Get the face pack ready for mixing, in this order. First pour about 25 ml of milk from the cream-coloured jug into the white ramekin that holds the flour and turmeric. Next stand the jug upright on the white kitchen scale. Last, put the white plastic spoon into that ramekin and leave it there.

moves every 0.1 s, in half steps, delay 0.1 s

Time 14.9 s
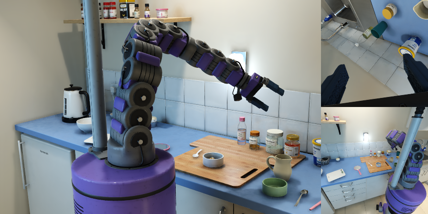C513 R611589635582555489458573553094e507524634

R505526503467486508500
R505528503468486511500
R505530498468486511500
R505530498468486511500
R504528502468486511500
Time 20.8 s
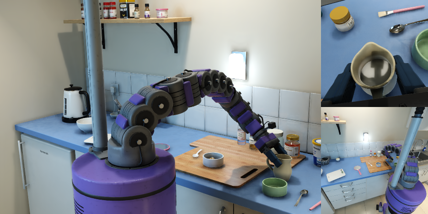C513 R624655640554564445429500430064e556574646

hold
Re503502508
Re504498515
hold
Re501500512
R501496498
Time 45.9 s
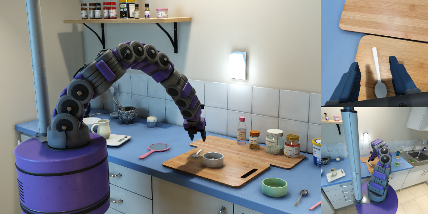C513 R542651717520584551593500464049e494552670

hold
hold
hold
R497498501
R496498500
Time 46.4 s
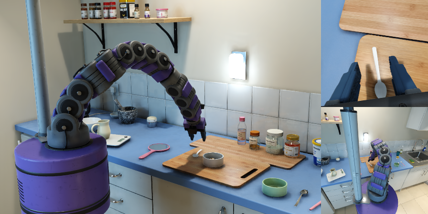C513 R542651717520584551593500463049e494552670

hold
hold
hold
R505512512500500500480
R512530526
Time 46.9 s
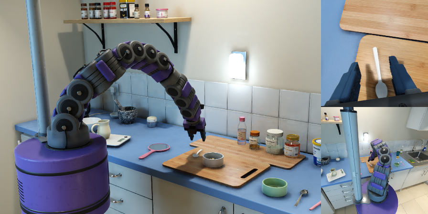C513 R542652717520584551593500463049e493552670

R514544534
R513548533
R508542520
R502534510
R501514503503502499500
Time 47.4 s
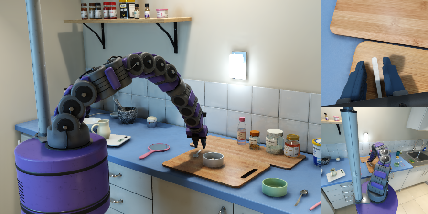C513 R545664725520584550593500463029e501563672

R500504500
hold
R496498498500500500500
hold
hold
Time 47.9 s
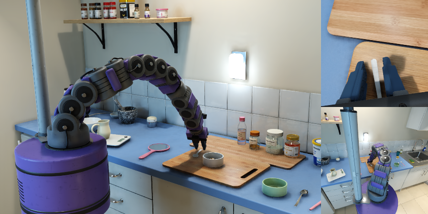C513 R546666725520584551593500463029e502566672

hold
hold
R497498496
R497500496
R497502496
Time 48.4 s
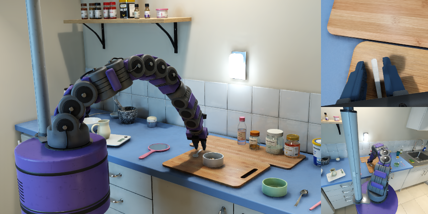C513 R546666725520584551593500463029e502566672

R499502497
R499502497
hold
R497500496
R497502496
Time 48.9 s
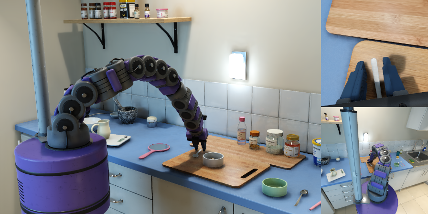C513 R546667725520584551593500463029e502567672

hold
R499500497
R499502497
R499496497
hold
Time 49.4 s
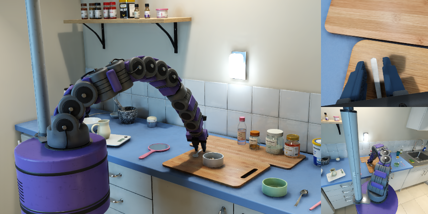C513 R546668725520584551593500463029e502568671

hold
hold
hold
hold
R497496496500500500496
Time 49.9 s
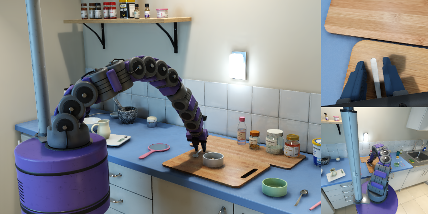C513 R546668725520584551593500463029e502568671

hold
R496498498500500500496
hold
R499496497500500500496
hold
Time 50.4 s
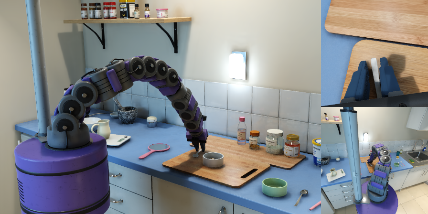C513 R545668725520584550593500463018e502568672

R499496497501500498496
hold
R497496496500500500496
hold
R496498498500500500497
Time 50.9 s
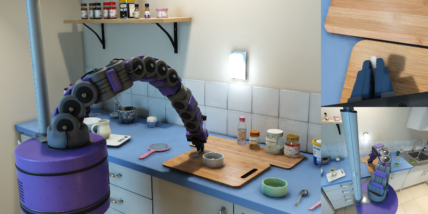C513 R546668725520584550593500463009e502568672

hold
hold
hold
hold
hold
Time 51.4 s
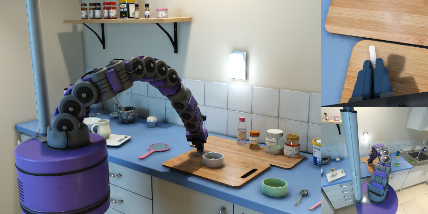C513 R545668725521584550593500463007e502568672

R500498496
hold
hold
hold
R497474496
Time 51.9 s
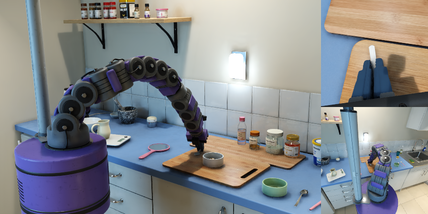C513 R546668725521584551593500463007e502568671

R498448495
R499426493503500499500
R502416487504498500500
R512424468511500496500
R523442444519502494500
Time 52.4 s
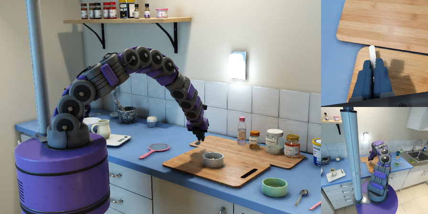C513 R547652723521582553593500463007e499557671

R533460429524502492500
R538474423525502490500e527508431
R538480423525502490500e538512427
R537482425525502490500
R530482439522500491500
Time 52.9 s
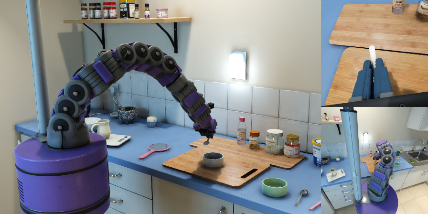C513 R556644704530566568592500460007e501554655

R521486453517500493500
R512492472
R502496492504500500500
hold
R497498501500500500500
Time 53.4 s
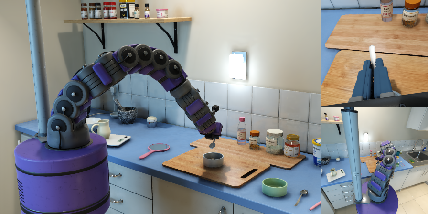C513 R561642696533558575592500460007e506557643

hold
hold
R496498503
R496498504
hold
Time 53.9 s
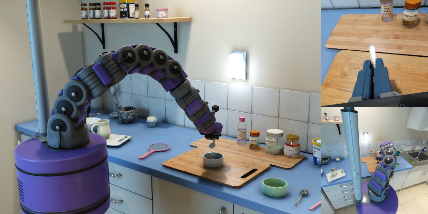C513 R561642696533558575592500460007e505557644

hold
hold
R495502479511500496500
R492510462521500490500
R492520454523502489500
